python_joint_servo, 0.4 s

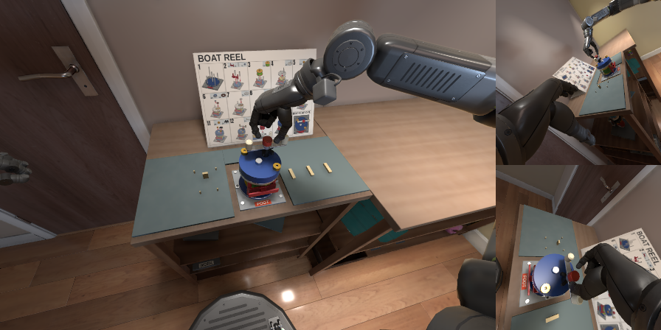R joints 126 55 -101 111 109 -59 -2, 474 -151 178, -1 0 -100, 56 83 -1, 19, tips 15 24 124, 15 70 125, 7 44 74, -10 41 65, -22 39 59. L joints 89 100 -72 108 154 -62 -68, 388 345 187, 21 -45 -87, -37 78 -50, 96, tips 15 12 123, 21 -106 124, 4 -106 125, -13 -107 122, -28 -104 102. Torso joints 183. Base. Head -13 40. Camera 155 -18 461, 63 -17 -76, -22 -97 4
right.servo_j([2.195, 0.964, -1.758, 1.931, 1.901, -1.022, -0.027])
right.gripper.move(0.019)
right.move_thumb(0.015, 0.024, 0.124)
right.move_index(0.015, 0.070, 0.125)
right.move_middle(0.007, 0.044, 0.074)
right.move_ring(-0.010, 0.041, 0.065)
right.move_little(-0.022, 0.039, 0.059)
left.servo_j([1.546, 1.740, -1.250, 1.892, 2.682, -1.081, -1.193])
left.gripper.move(0.096)
left.move_thumb(0.015, 0.012, 0.123)
left.move_index(0.021, -0.106, 0.124)
left.move_middle(0.004, -0.106, 0.125)
left.move_ring(-0.013, -0.107, 0.122)
left.move_little(-0.028, -0.104, 0.102)
torso.move(0.183)
base.move(0.000, 0.000, 0.000)
head.move(-0.227, 0.697)

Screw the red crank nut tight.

right.servo_j([1.892, 0.778, -1.443, 1.536, 2.257, -1.509, -1.063])
right.gripper.move(0.018)
right.move_index(0.015, 0.069, 0.125)
right.move_middle(0.007, 0.043, 0.075)
right.move_ring(-0.010, 0.040, 0.065)
left.servo_j([1.544, 1.739, -1.255, 1.891, 2.682, -1.079, -1.198])
torso.move(0.184)
head.move(-0.230, 0.697)
